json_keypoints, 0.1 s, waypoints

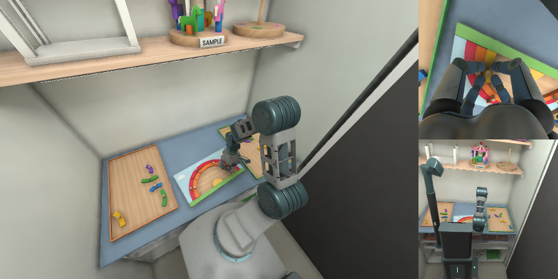R 377 -184 45, 1 1 -100, 22 97 1, 24, tips 0 -22 158, 21 0 158, 0 21 157, -22 0 157. Base. Camera 12 128 785, 62 -30 -73, -44 -90 0
{"arm": {"points": [375.6, -185.2, 165.3, 372.0, -205.8, 45.1, 381.9, -162.7, 45.5], "thumb": [0.0, -21.7, 157.8], "index": [21.2, 0.0, 157.6], "middle": [0.0, 21.4, 157.5], "ring": [-21.9, 0.0, 157.3]}, "base": [0.0, 0.0, 0.000]}

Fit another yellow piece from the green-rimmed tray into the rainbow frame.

{"arm": {"points": [389.3, -195.7, 187.0, 385.4, -216.5, 66.7, 395.5, -172.6, 67.2], "thumb": [0.0, -21.6, 157.8], "index": [21.2, 0.0, 157.7], "middle": [0.0, 21.3, 157.5], "ring": [-22.0, 0.0, 157.0]}, "base": [0.0, 0.0, -0.001]}
